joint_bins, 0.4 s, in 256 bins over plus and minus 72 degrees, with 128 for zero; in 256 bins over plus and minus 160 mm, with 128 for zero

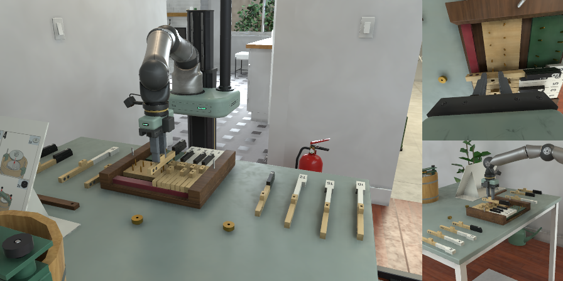R joints -13 70 20 38 -19 74 -65, 725 235 96, 0 1 -100, -100 0 0, 25. Torso joints 492. Base. Camera 1492 694 464, -87 -35 -34, -37 93 0

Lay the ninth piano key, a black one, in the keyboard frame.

128 129 128 130 128 126 128 30 128 128 128 128
